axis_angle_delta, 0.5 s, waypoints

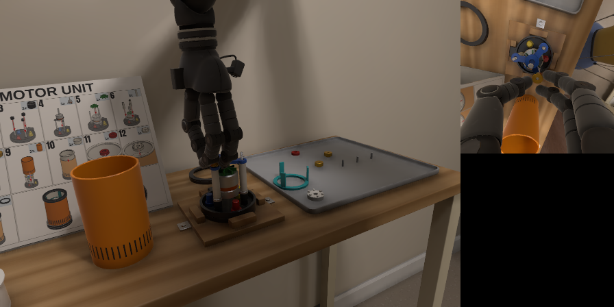R 544 -13 135, 0 -1 -100, -98 19 0, 12, tips 0 -20 175, 15 20 178, -15 7 174. Base. Camera 163 308 307, 68 -66 -32, -71 -70 -7

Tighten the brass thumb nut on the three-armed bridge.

position: -0.5 -0.1 0.0; rotation: 0.00 0.01 1.00 46.2; gripper: 1.7; thumb: 0.0 -0.2 0.1; index: 0.0 0.0 0.0; middle: 0.0 0.8 0.4
base: 0.0 0.0 0.0
